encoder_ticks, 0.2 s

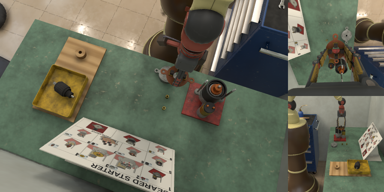R joints 1 16 33 94 -1 37 -85, 578 -11 1086, 0 -1 -100, -100 9 0, 62. Torso joints 405. Base. Camera 871 -75 1741, -27 -5 -96, -23 97 1
2058,2229,2419,3118,2036,2470,1081,62,405,0,0,2048

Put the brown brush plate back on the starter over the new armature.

1991,2228,2424,3122,2044,2463,1141,45,405,0,0,2048
